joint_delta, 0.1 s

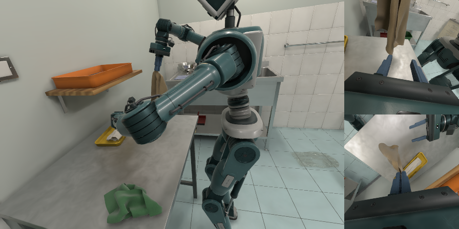R joints 114 36 -87 119 102 -84 -71, 387 -63 1196, 26 17 -95, 38 89 27, 3. L joints 65 53 -90 95 147 -59 -99, 387 96 980, -29 -88 -38, -95 31 0, 50. Torso joints 472. Base. Camera 66 767 1330, 28 -86 -42, -96 -26 -10

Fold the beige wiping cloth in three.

R487509511499504505432497 L492489504497503504496500
